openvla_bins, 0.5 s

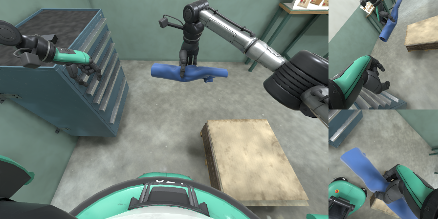R 82 -160 551, -4 93 37, 8 -37 93, 24, tips 20 18 125, 21 61 127, 4 54 126, -13 53 121, -28 51 109. L -275 -110 473, 1 56 83, -76 54 -36, 20, tips 15 -22 124, 16 -72 125, 6 -43 74, -10 -41 66, -21 -39 60. Base. Head 4 52. Camera 526, -1 -55 -83

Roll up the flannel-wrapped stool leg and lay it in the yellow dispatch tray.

128 128 128 128 128 128 25 128 128 128 128 128 128 128 128 128 128 128 128 128 128 128 128 128 128 128 128 128 54 128 128 128 128 128 128 128 128 128 128 128 128 128 128 128 140 128 128 128 128
